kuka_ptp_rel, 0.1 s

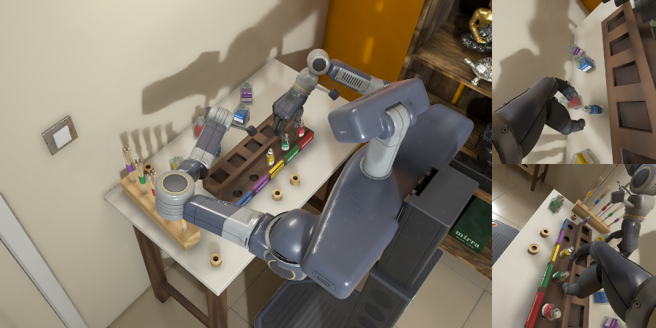R joints 71 68 -74 102 100 -86 -51, 407 -228 129, 0 0 -100, 18 98 0, 49, tips 15 15 124, 24 79 125, 6 79 125, -10 40 66, -22 40 59. L joints 10 92 -100 75 74 -45 9, 575 -77 113, 23 12 -97, -50 87 -1, 50, tips 15 -15 124, 24 -79 126, 6 -79 125, -10 -41 66, -21 -39 59. Torso joints 532. Base. Camera -169 692 1382, 38 -47 -80, -77 -64 1

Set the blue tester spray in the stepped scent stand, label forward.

R: PTP_REL {A1 0.30, A2 -0.69, A3 -0.59, A4 0.14, A5 -0.65, A6 0.29, A7 -0.35}
R: GRIP(31.7)
R: SET_thumb({thumb_x 0.0, thumb_y 7.0, thumb_z 0.0})
R: SET_index({index_x 0.0, index_y -8.0, index_z 0.0})
R: SET_middle({middle_x 0.0, middle_y -7.0, middle_z 0.0})
L: GRIP(49.5)
